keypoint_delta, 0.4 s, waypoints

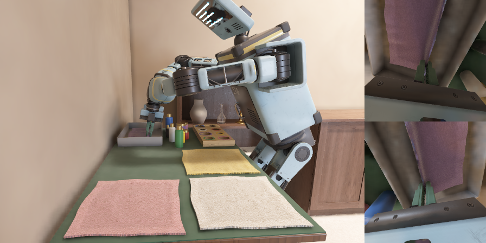R -180 301 1291, -17 98 -2, -98 -17 -8, 6. L -167 299 1114, -17 98 -1, 98 17 9, 6. Base. Camera 338, 0 21 98, 100 0 0

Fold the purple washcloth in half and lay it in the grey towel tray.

R501501499510501503490498501 L502500499510503501491499500 B500500500
